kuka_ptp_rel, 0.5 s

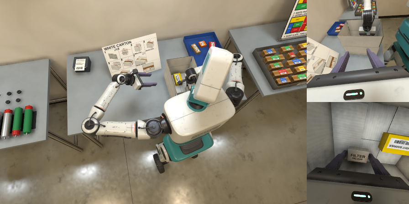R joints 77 44 -98 125 -107 92 4, 325 -194 26, -3 -17 -98, 98 -19 0, 91. L joints 95 70 -92 119 -47 51 -51, 401 102 257, 5 -82 -58, -100 -6 0, 70. Torso joints 401. Base. Camera -183 350 1264, 39 -17 -91, -39 -92 1

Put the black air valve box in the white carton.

R: PTP_REL {A1 6.29, A2 0.76, A3 3.25, A4 2.70, A5 8.14, A6 3.72, A7 0.64}
L: PTP_REL {A1 0.14, A2 0.00, A3 0.08, A4 -0.03, A5 0.08, A6 0.14, A7 0.11}
SET_torso({t1 -1.3})
